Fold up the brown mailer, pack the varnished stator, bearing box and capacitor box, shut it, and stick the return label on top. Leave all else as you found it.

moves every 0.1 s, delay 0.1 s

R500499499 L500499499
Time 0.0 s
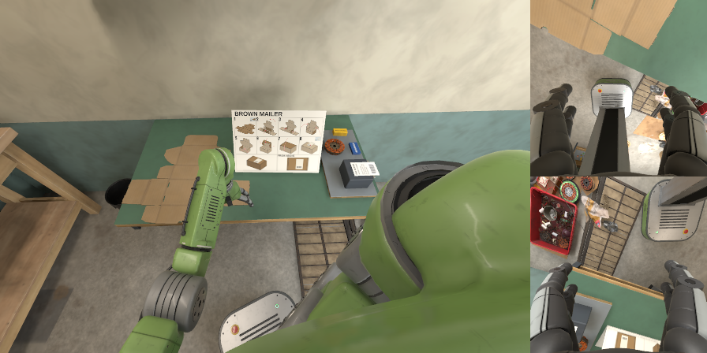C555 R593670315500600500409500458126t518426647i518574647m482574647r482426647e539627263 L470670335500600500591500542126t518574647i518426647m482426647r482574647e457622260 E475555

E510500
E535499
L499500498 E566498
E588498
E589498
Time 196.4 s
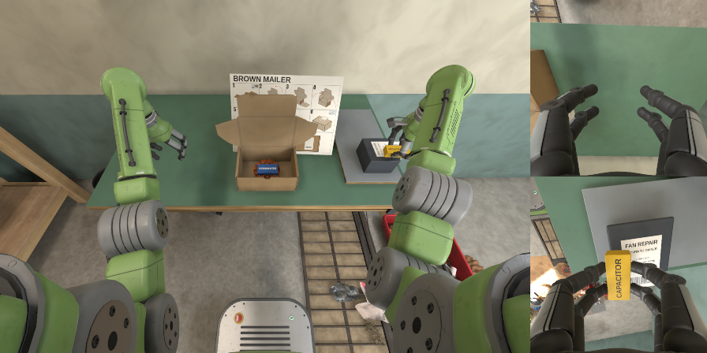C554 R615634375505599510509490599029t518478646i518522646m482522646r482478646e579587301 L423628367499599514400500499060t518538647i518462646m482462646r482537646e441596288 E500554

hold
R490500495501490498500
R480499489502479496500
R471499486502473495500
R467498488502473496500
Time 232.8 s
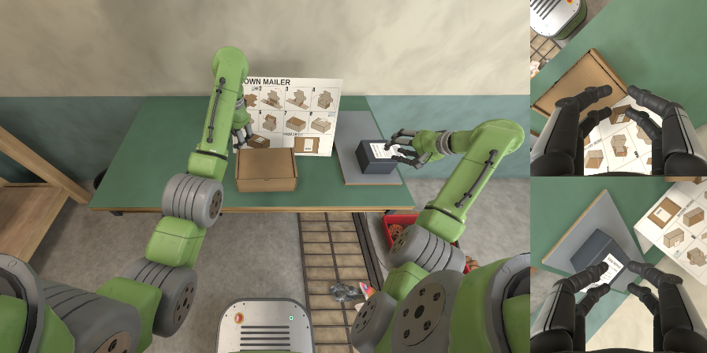C554 R615631372471575560438438548026t518479647i518520647m482521647r482479647e585606281 L473623376493599510430487570017t519517645i518484645m482484645r482516645e462595301 E500554

R549501506501514515500 L459490493501530501500
R546502505501514515500 L455492493501530502500
R541501504501514514500 L452493492502531502500
R526501503501510509500 L451495492502530502500
R511500501501505503500 L454497492501527502500
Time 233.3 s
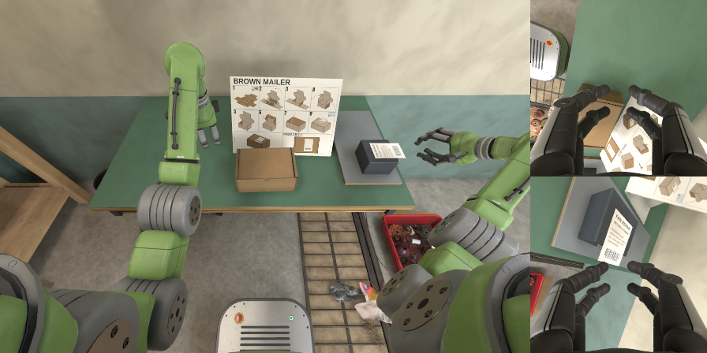C554 R639631375467565568470424558026t518479647i518520647m482521647r482479647e600598284 L452618374498599516476484596025t519521647i518480646m482480646r482520646e451596296 E500554

R501499500500502500500 L469499495500517501500
L487499497500507500500
R499500500
hold
L500500499
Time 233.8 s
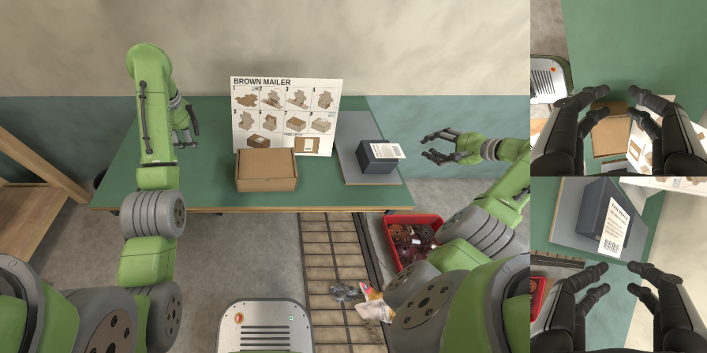C554 R641631376468565569473424559026t518479647i518520647m482521647r482479647e601598284 L442618372500599517497483598025t519521647i518480646m482480646r482520646e447596295 E500554

hold
hold
R497497499 L497500499
R497497498 L497500500
hold
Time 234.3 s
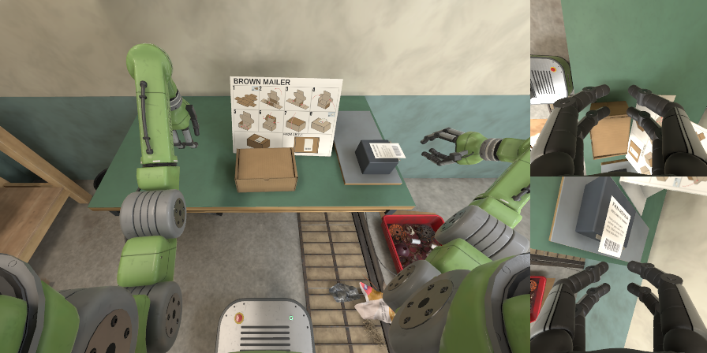C554 R640631376468565569473424559026t518479647i518520647m482521647r482479647e600598284 L442618372500599517496483598025t519521647i518480646m482480646r482520646e447596296 E500554

hold
hold
R498514501504500502500e501503499
R497530503508500504500
R496538504510499505500
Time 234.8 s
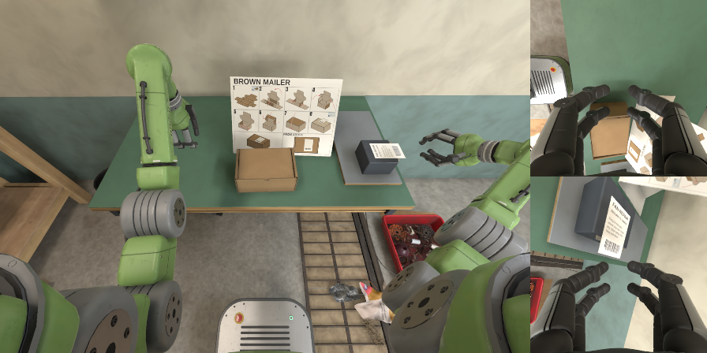C554 R640637377466560572475420555026t518479647i518520647m482521647r482479647e600601283 L441618373500599517496483598025t519521647i518480646m482480646r482520646e447596296 E500554

R497532506510499504500
R496524507510500504500
R495519507510500504500
R495510508507500503500
R494503509504500502500
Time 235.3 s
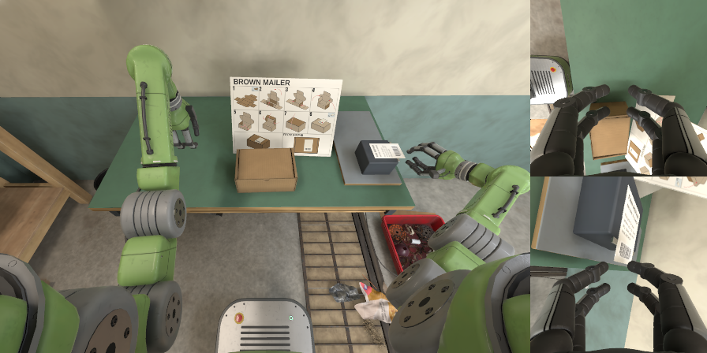C554 R638649381461545580480411541026t518479647i518520647m482521647r482479647e602606284 L441619373500599517496483598025t519521647i518480646m482480646r482520646e447596296 E500554

R493499510
R493499511
R493498512
R493498512
R494499509
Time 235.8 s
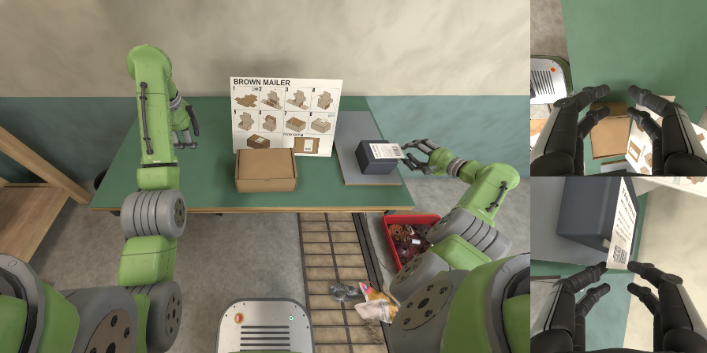C554 R635649387461544581481410540026t518479647i518520647m482521647r482479647e602605288 L441619373500599517496483598025t519521647i518480646m482480646r482520646e447597296 E500554

R496499505
hold
hold
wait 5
Rt500506499i500494499m500495500r500506499
hold
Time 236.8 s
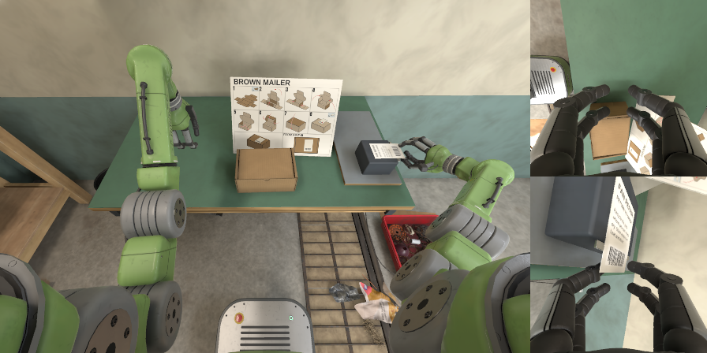C554 R634649389461544581481410540024t518480647i518520647m482520647r482480647e602605288 L441619373500599517496483598025t519521647i518480646m482480646r482520646e447596296 E500554

Rt500506500i500495500m500495500r500506500
Rt500504500i500496500m500495500r500505500
Rt500504500i500496500m500495500r500505500
Rt500505500i500495500m500495500r500505500
Rt500505500i500495500m500495500r500505500
